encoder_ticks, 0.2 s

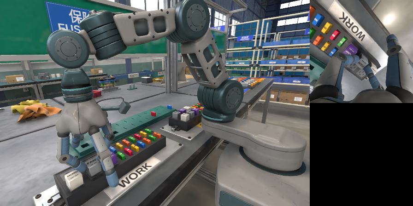R joints 8 -74 27 84 0 70 -21, 402 369 88, 0 0 -100, 5 100 0, 26, tips 0 -22 157, 99 0 156, 0 23 158, -108 0 151. Torso joints 585. Base. Camera 69 504 326, 62 -73 -29, -77 -64 -4
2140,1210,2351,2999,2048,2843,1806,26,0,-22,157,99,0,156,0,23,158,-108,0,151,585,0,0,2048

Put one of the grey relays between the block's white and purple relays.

2137,1213,2349,2995,2048,2850,1806,32,0,-26,157,99,0,156,0,26,157,-109,0,150,585,0,0,2048
